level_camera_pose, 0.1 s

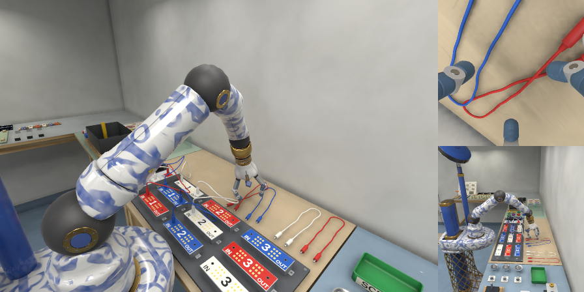R 131 489 728, 23 96 15, -86 13 50, 81, tips 0 -49 147, 42 24 146, -42 25 146. Base. Camera 538, 1 37 93, 100 -1 0
R533622432523596515414513550081t500500500i500500500m500500500 B500500500

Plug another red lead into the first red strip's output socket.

R533624432523596515414513550081
